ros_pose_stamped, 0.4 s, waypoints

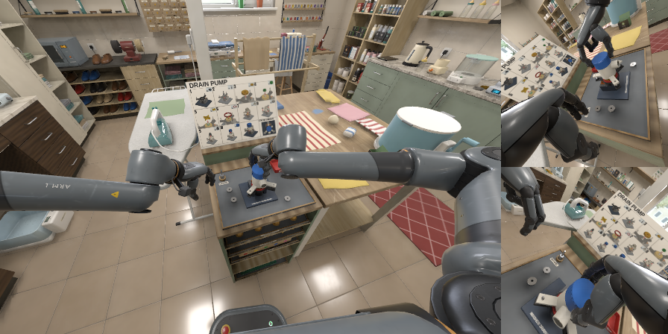R 555 -91 165, 0 1 -100, 90 44 1, 51, tips 16 13 124, 27 80 125, 6 80 125, -13 41 58. L 491 114 162, 0 0 -100, -83 56 0, 54, tips 17 -12 124, 27 -82 125, 6 -82 125, -13 -40 66. Base. Head -6 46. Camera 131 -9 618, 70 -8 -71, -11 -99 0
right_pose: {position: {x: 0.5551, y: -0.0913, z: 0.1650}, orientation: {x: -0.530, y: -0.848, z: -0.003, w: 0.000}}
right_gripper: {position: 0.0508}
right_thumb: {thumb_x: 0.0165, thumb_y: 0.0129, thumb_z: 0.1237}
right_index: {index_x: 0.0266, index_y: 0.0800, index_z: 0.1248}
right_middle: {middle_x: 0.0056, middle_y: 0.0804, middle_z: 0.1246}
right_ring: {ring_x: -0.0134, ring_y: 0.0412, ring_z: 0.0582}
left_pose: {position: {x: 0.4908, y: 0.1136, z: 0.1622}, orientation: {x: -0.469, y: 0.883, z: -0.001, w: 0.000}}
left_gripper: {position: 0.0541}
left_thumb: {thumb_x: 0.0168, thumb_y: -0.0116, thumb_z: 0.1235}
left_index: {index_x: 0.0267, index_y: -0.0820, index_z: 0.1252}
left_middle: {middle_x: 0.0056, middle_y: -0.0823, middle_z: 0.1248}
left_ring: {ring_x: -0.0131, ring_y: -0.0402, ring_z: 0.0665}
base: {forward: 0.0000, left: 0.0000, turn_left: 0.000}
head: {pan: -0.111, tilt: 0.794}

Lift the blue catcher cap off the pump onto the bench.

right_pose: {position: {x: 0.5617, y: -0.0979, z: 0.2024}, orientation: {x: -0.534, y: -0.845, z: -0.002, w: -0.001}}
right_gripper: {position: 0.0369}
right_thumb: {thumb_x: 0.0186, thumb_y: 0.0392, thumb_z: 0.1187}
right_index: {index_x: 0.0257, index_y: 0.0652, index_z: 0.1230}
right_middle: {middle_x: 0.0056, middle_y: 0.0657, middle_z: 0.1209}
right_ring: {ring_x: -0.0134, ring_y: 0.0421, ring_z: 0.0562}
left_pose: {position: {x: 0.4901, y: 0.1135, z: 0.1628}, orientation: {x: -0.470, y: 0.883, z: 0.000, w: 0.000}}
left_gripper: {position: 0.0543}
left_thumb: {thumb_x: 0.0169, thumb_y: -0.0121, thumb_z: 0.1243}
left_index: {index_x: 0.0268, index_y: -0.0821, index_z: 0.1252}
left_middle: {middle_x: 0.0056, middle_y: -0.0819, middle_z: 0.1247}
left_ring: {ring_x: -0.0131, ring_y: -0.0402, ring_z: 0.0666}
base: {forward: -0.0001, left: 0.0000, turn_left: 0.001}
head: {pan: -0.113, tilt: 0.794}
